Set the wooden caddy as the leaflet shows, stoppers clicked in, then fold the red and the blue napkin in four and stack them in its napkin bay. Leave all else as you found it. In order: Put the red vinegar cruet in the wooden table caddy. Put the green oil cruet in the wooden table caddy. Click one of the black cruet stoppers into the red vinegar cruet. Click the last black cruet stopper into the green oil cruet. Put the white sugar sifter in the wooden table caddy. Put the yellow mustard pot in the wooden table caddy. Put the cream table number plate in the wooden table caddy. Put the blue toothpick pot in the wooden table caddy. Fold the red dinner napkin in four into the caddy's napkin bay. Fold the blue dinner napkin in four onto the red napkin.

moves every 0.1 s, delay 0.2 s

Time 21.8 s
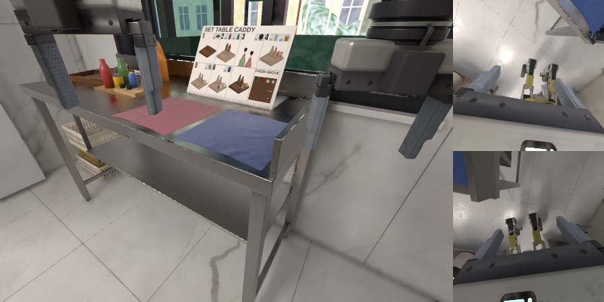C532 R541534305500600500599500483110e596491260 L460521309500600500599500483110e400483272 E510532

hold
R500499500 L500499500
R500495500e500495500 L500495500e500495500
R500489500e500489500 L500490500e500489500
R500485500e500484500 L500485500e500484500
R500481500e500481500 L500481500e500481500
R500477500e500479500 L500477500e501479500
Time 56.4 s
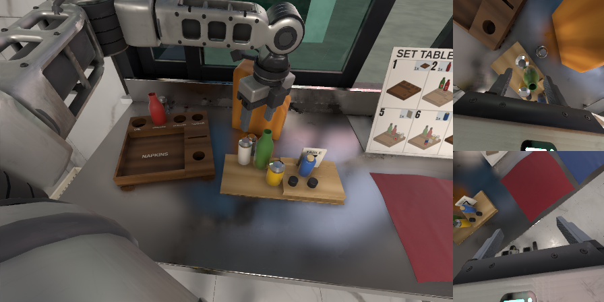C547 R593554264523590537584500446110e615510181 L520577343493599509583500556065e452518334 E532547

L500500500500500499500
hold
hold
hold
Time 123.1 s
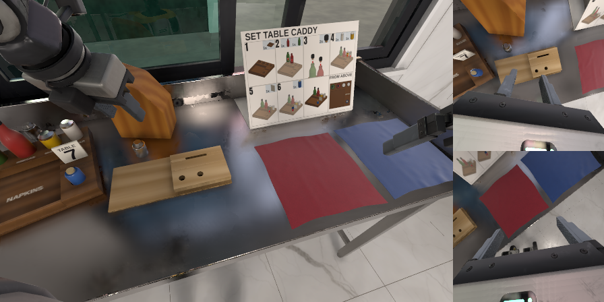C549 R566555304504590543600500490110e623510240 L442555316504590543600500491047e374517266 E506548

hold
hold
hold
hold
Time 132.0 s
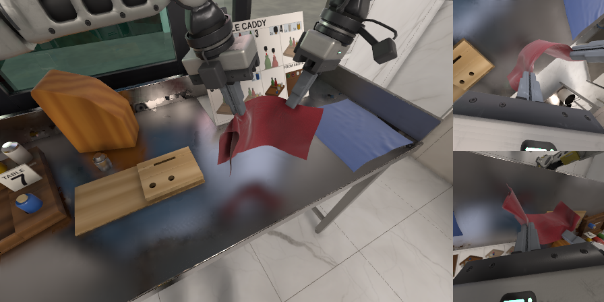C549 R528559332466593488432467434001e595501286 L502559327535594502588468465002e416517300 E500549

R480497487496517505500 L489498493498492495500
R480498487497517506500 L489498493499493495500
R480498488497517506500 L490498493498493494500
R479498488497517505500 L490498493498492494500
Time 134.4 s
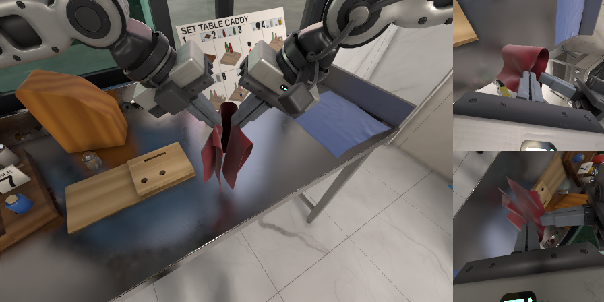C549 R501558318446583516416445501001e591487279 L492558318555583514583445500002e394522288 E500549

L501500499 B443504428
B440504426
R500500499 B440504426
B442504428
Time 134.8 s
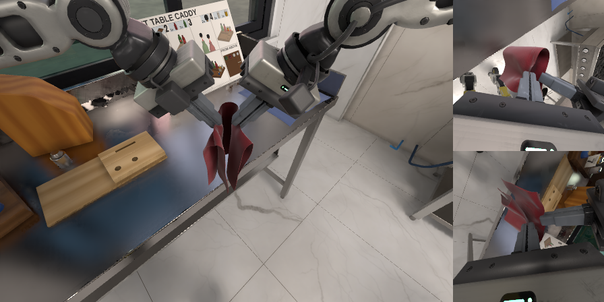C549 R501558318446583516416445500001e592487279 L492558318554583514584445500002e394522289 E500549

B446504432
L499500501 B452503440
B460502450
B470501461
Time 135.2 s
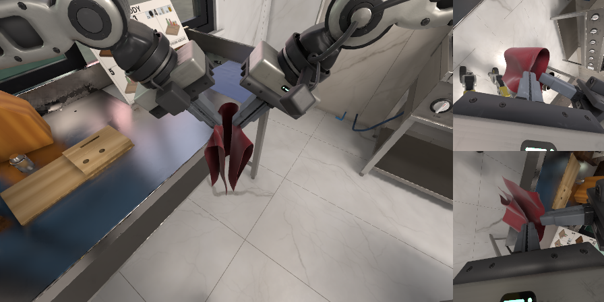C549 R501558318446583516416445500001e592487280 L492558318554583515584445500002e394522289 E500549

R498501502 B480501474
L499501502 B490500488
L498501501 B498500500
R499500501499500500500 B501500511
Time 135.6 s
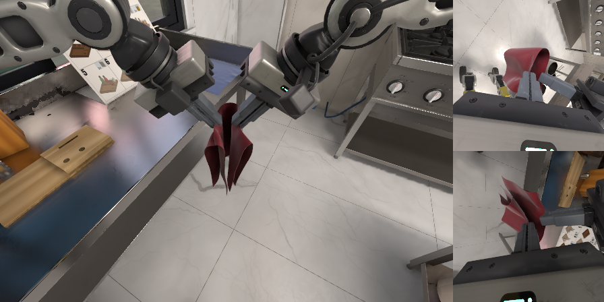C549 R501558318446583516416445500001e591487280 L492558318554583515584445500002e394522289 E500549

B500500520
B499500529
L499499499 B499500538
B499500546
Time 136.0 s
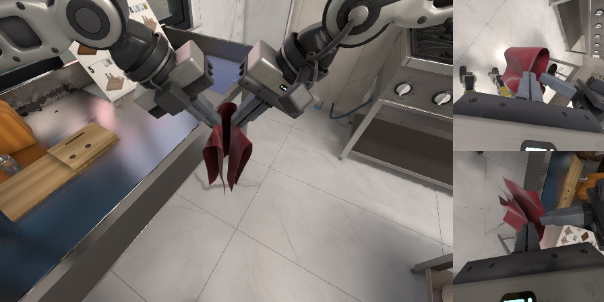C549 R501558318446583515416445501001e591487280 L492558318555583514583445500002e394522289 E500549

L499500501 B499500554
R499500500 B499500560
B499500566
B499500572
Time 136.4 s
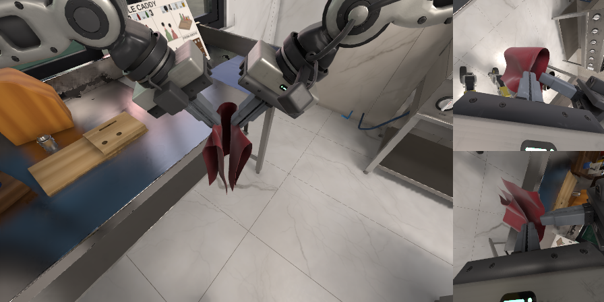C549 R501558318446583515416445501001e593487278 L492558318555583515583445500002e395522291 E500549

B499500576
B499500579
B499500580
R500500500501499500500 B499500581
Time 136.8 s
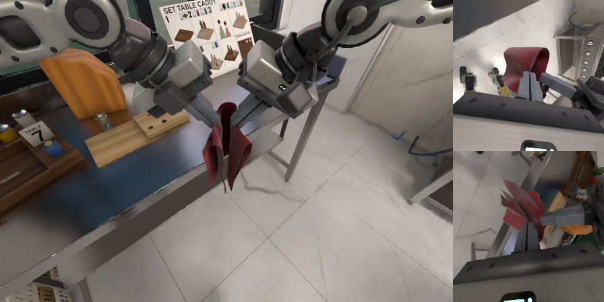C549 R501558318446583515416445501001e591487280 L492558318555582515583445500002e394522288 E500549

B499500581
B499500580
B499500577
B499500574
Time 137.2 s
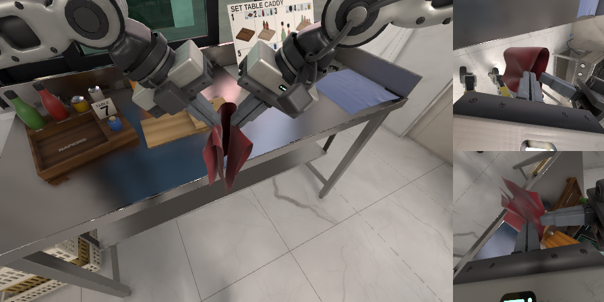C549 R501558318446583515416445500001e593487277 L492558318555582515583445500002e396522291 E500549

B499499569
B499499564
B499500557
B500500550
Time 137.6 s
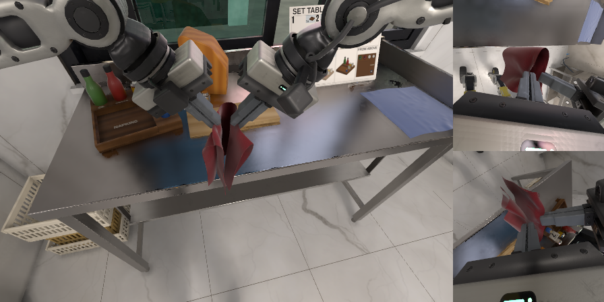C549 R501558318446583515416445500001e591487280 L492558318555582515583445500002e394522288 E500549

B500500542
R501500500 B500500533
B499500524
B500500515
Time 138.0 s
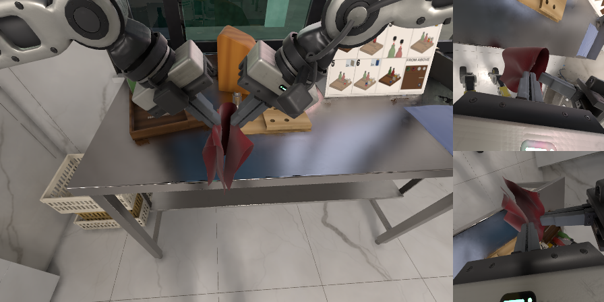C549 R501558318446583515416445500001e591487280 L492558318555582514583445500002e394522288 E500549

R501500500 L501500500 B501500507
R501500500 B506500509
B516501521
B529501537
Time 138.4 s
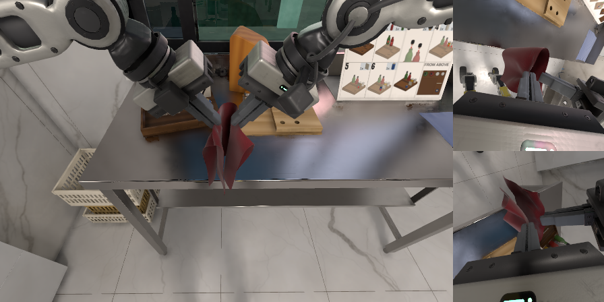C549 R501558318446583515416445500001e591487280 L492558318555582515583445500002e394522289 E500549

R498502503499500500500 B540502551
L499501502 B548502561
R499500501 B552503567
R499499500 L499500500 B555504571
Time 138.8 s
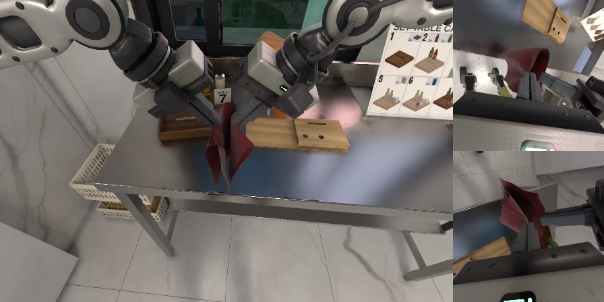C549 R501558318446583515416445500001e591487280 L492558318555583515583445500002e394522288 E500549

B554504571
B551503566
B545502558
B537502548
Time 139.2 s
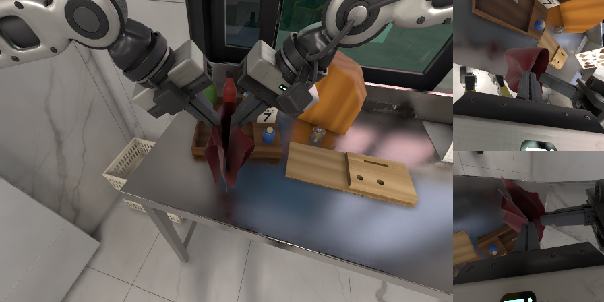C549 R501558318446583515416445500001e591487280 L492558318555582514583445500002e394522288 E500549

B526501535
B514501519
R501499498 L501499498
R502499498 L502499498
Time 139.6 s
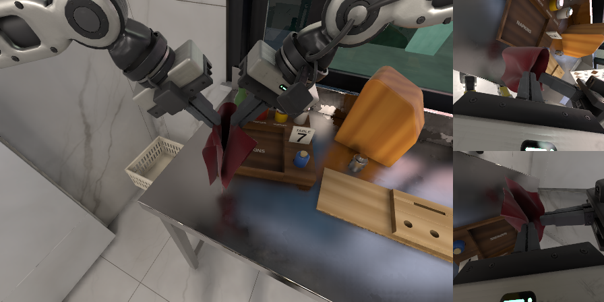C549 R501558318446583515416445500001e592487279 L492558318555582514583445500002e394522288 E500549

hold
hold
hold
hold
